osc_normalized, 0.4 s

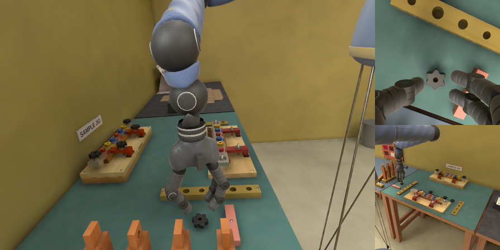R 594 188 67, 0 -1 -100, -89 -45 0, 37, tips 0 -31 177, 15 29 178, -15 29 178. Camera 511 586 426, 21 -91 -36, -98 -19 -9

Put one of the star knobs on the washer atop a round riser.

[0.008, 0.039, -0.055, 0.004, -0.009, -0.009, 0.51, 0.000, 0.000, 0.000, 0.000, 0.000, 0.000, 0.000, 0.000, 0.000]
